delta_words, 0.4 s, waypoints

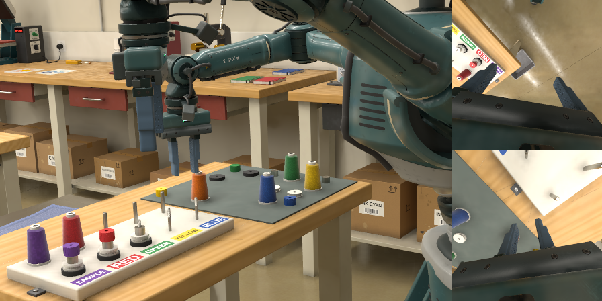R -105 381 1533, -1 100 -1, -90 -1 -44, 33. L -111 199 1013, 0 100 0, 0 0 -100, 110. Base. Camera 479, -1 22 98, 100 5 0

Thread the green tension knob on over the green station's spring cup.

R right 36 away 118 ccw 3 L right 0 B500500500
